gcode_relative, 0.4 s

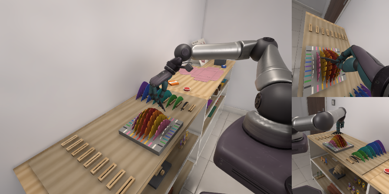R 462 102 186, 2 6 -100, 33 94 6, 0, tips 15 41 125, 24 53 126, 6 54 125, -10 43 56, -22 42 51. Base. Camera 14 503 524, 71 -52 -48, -61 -79 -5

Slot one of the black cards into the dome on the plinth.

G91 G1 X-0.4 Y83.9 Z-34.0 A-0.3 B0.2 C15.1 S0.0
